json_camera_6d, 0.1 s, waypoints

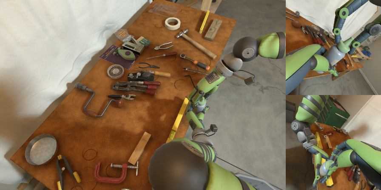R 242 18 738, 4 51 86, -93 34 -16, 33, tips 14 15 147, 24 65 144, 6 63 143. L 286 56 827, 63 -42 65, 76 49 -43, 14, tips 13 -30 148, 22 -62 142, 6 -56 141. Camera 862, -3 -53 -85
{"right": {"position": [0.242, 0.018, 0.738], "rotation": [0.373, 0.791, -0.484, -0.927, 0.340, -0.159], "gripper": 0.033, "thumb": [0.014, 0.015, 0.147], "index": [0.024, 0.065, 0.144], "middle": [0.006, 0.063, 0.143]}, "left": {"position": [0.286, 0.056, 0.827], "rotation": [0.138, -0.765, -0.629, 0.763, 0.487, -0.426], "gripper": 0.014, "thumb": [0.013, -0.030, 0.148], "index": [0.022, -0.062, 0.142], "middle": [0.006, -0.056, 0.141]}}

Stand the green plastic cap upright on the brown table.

{"right": {"position": [0.245, 0.016, 0.736], "rotation": [0.779, 0.519, -0.351, -0.626, 0.673, -0.394], "gripper": 0.019, "thumb": [0.018, 0.038, 0.147], "index": [0.021, 0.048, 0.139], "middle": [0.006, 0.055, 0.141]}, "left": {"position": [0.285, 0.055, 0.828], "rotation": [0.145, -0.773, -0.618, 0.758, 0.488, -0.433], "gripper": 0.000, "thumb": [0.019, -0.062, 0.143], "index": [0.021, -0.045, 0.138], "middle": [0.006, -0.051, 0.139]}}
